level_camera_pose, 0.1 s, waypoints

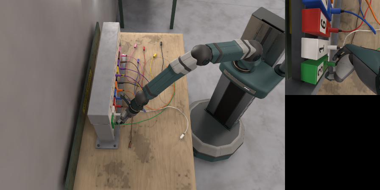R -142 1229 594, -68 41 -60, 11 87 47, 14, tips 18 27 106, 17 67 107, 7 44 73. Base. Camera 1340, 0 84 54, 100 0 0
R465807398432541440511587547014t500500500i500500500m500500500 B500500500

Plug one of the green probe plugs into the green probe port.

R465807399432541440511587548015t500499500i500502500m500500501
